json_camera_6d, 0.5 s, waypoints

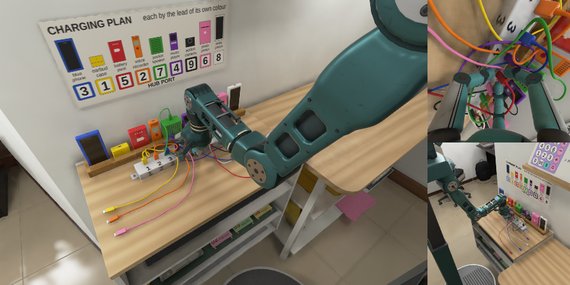R -90 1 806, -35 24 90, -43 -90 7, 21, tips 0 -17 152, 17 10 153, -17 10 153. Base. Camera 592, 1 -74 -67
{"arm": {"position": [-0.090, 0.001, 0.806], "rotation": [-0.828, 0.367, -0.423, -0.434, -0.898, 0.070], "gripper": 0.021, "thumb": [0.000, -0.017, 0.152], "index": [0.017, 0.010, 0.153], "middle": [-0.017, 0.010, 0.153]}, "base": [0.000, 0.000, 0.000]}

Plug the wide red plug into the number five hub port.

{"arm": {"position": [-0.090, -0.011, 0.794], "rotation": [-0.828, 0.368, -0.423, -0.410, -0.912, 0.009], "gripper": 0.021, "thumb": [0.000, -0.020, 0.153], "index": [0.017, 0.009, 0.152], "middle": [-0.017, 0.010, 0.152]}, "base": [0.000, 0.000, 0.000]}
